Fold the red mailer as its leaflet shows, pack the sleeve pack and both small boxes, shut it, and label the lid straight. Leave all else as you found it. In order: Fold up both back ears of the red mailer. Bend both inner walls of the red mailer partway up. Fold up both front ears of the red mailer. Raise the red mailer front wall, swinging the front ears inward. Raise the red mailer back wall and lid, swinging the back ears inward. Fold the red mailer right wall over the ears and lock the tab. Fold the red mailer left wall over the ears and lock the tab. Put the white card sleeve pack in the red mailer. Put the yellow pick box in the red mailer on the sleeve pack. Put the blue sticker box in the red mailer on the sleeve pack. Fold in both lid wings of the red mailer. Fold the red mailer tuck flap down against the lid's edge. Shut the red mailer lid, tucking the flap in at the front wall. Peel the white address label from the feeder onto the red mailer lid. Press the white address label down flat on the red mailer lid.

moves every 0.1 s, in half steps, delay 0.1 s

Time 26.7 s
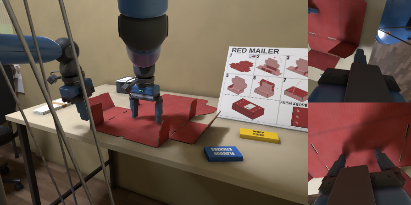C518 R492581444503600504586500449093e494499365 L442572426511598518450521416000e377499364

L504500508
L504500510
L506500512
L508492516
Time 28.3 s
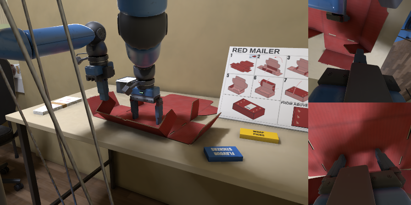C518 R493582445503600505586500449093e494498367 L455561447505599509450511414000e399504383

L506540518488500506500
L500544506
L494546498
hold
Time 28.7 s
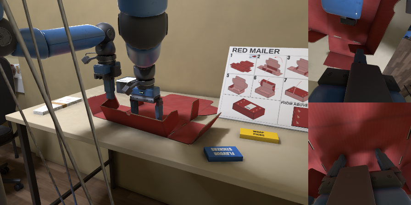C518 R493582445503600505586500449093e494498367 L459562453502600506449506414000e405504390

hold
hold
L492530496492508504500
L496520506492516504500
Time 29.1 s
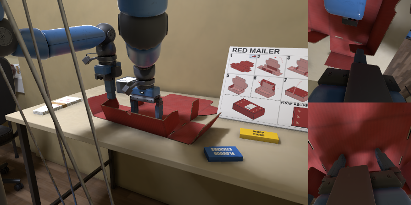C518 R493582445503600505586500449093e494498367 L459562454503600507449508414000e405504390

L500520514
L502522516494504502500
L502524514
L500524508
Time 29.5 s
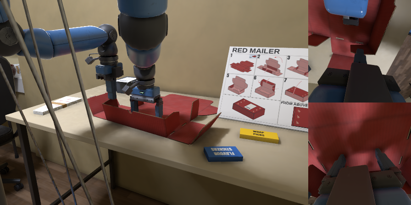C518 R493582445503600505586500449093e494499367 L459563456502600504443505418000e407504393

L496524502498500500500
R500516494 L494526496
L492532492
L490536488
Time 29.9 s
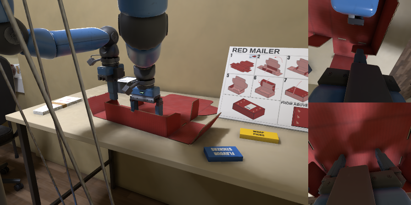C518 R493582445503600505586500449093e494498367 L460565459503600505443506418000e408503394

L488536486
hold
hold
hold
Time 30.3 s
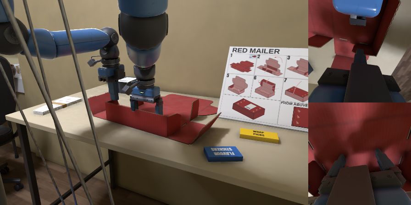C518 R493582445503600505586500449093e494498367 L461565460504600506443507418000e408503394

L486532482
hold
hold
R504474500500504500500
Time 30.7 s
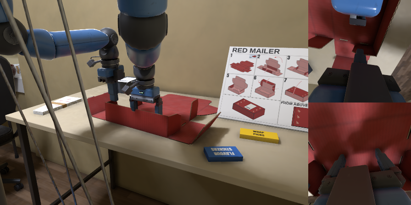C518 R492582445502600504586500449093e494498367 L460566459503600506443507418000e408503394

R504432504500506500500
R500404508502508500500
R490406500502508498500
R467436477504506496500
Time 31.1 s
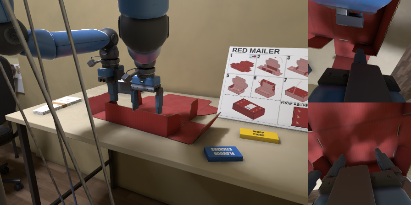C518 R493572445502600504585500447093e494500363 L460566459503600506443506418000e408504394

R443472453506502494500
R430494440508500494500
R434506440508500494500
R461522463506500496500
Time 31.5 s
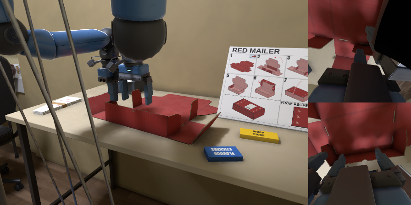C518 R482561436506599509583500444093e492503352 L460566459503600506443506418000e408503394

R486534490502500500500
R498532502
R500526504
R500528504
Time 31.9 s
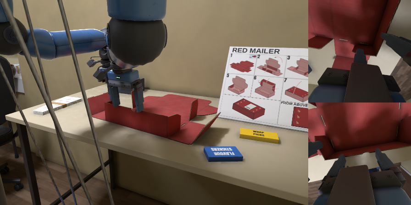C518 R477565431508599512583500444093e492503347 L460566459503600506443506418000e408503394

hold
hold
L490508484492498502500
L492488486494496502540
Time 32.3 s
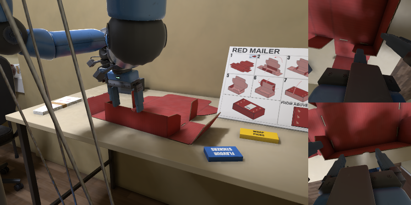C518 R477565431509599513583500444093e492503347 L460566459503600506443507418000e408503394

L508470516500496498540
L533456551506498494540
L548476575508500494540
L554500587510500494540
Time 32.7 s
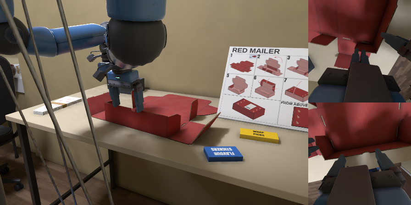C518 R477565431509599513583500444093e492504347 L462560461504600507445508417016e409503396

L554510589512500492540
L554512589512500492540
L552522585512500492535
L548534575512500492500
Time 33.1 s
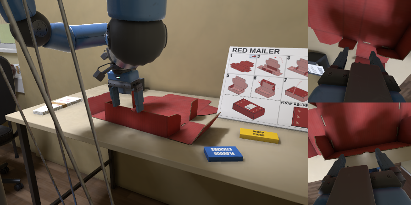C518 R477565431509599513583500444093e492503347 L474560479509598515445518418074e419499408

L529562547
L510582520
L500560506
hold
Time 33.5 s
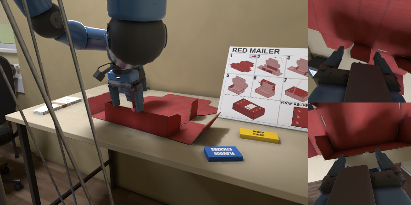C518 R477565431508599513583500444093e492503347 L481572489513597520446524419094e426494418

hold
hold
hold
L500506504
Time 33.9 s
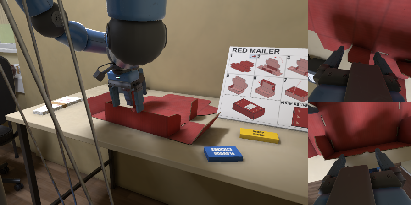C518 R477565431509599513583500444093e492503347 L481574489513597521446524419094e426493418

L496506500
L492504492
L488504488
L490506488
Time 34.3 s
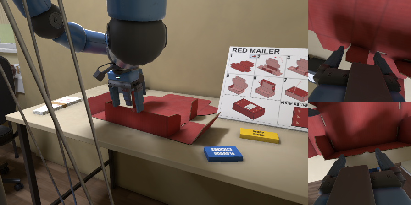C518 R477565431508599513583500444093e492503347 L480574488513597521446524419094e425494417

L490498490498500500500
L488486486494500504500
L483480478490500506500
L481476474488500506500
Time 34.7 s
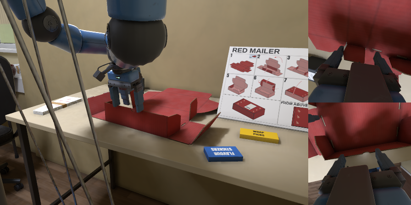C518 R477565431508599512583500444093e492503347 L477571484512598519446522419094e423496413

L475476469486500508500
L471480463482500512500
L469486459480500512500
L469492459480500512500
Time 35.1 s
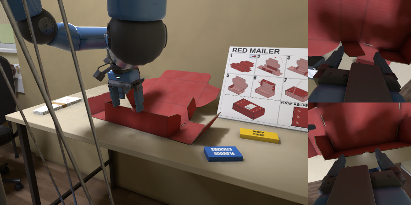C518 R477565431508599512583500444093e492503347 L473564478506599511445512417094e421498410

L469498461482500512500
L471506463484500510500
L473514465488500508500
L473520467
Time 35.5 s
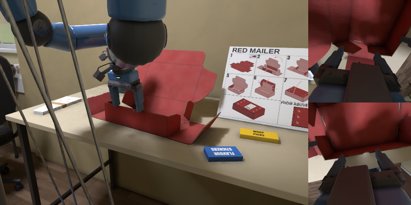C518 R477565431509599513583500444093e492503347 L468562470501600502444502417094e418499408

L475524471
L481526478
L488526486
L492526492494500502500
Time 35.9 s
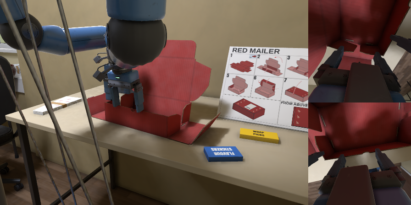C518 R477565431509599513583500444093e492503347 L464564464500600502444501417094e414501402

L494528498
R500528504 L498528504
L498528506
hold
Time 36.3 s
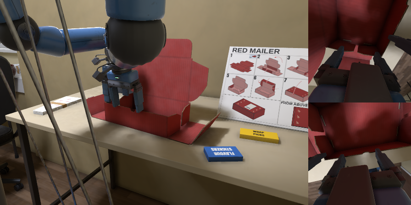C518 R477565431509599513583500444093e492503347 L463565462500600502444501417093e413502401

hold
R534496493496500502460
R568468482496500502460
R592454482502500502460
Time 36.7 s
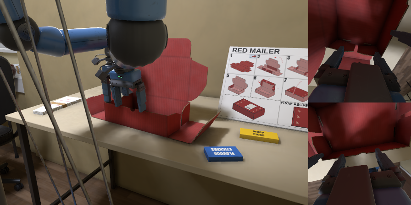C518 R481563429509599512583500444093e493504346 L463565463500600501445501417093e413502401

R600462480506500500500
R606480479510500496460
R610494481512500494460
R612502483514502494460
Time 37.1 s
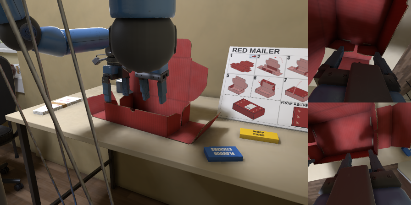C518 R500556424509598517583502445054e495505336 L463565463499600501444500417093e413502401

R612504483514502496460
R614502483512500496469
R614502483512500494500
R614502483514502494500
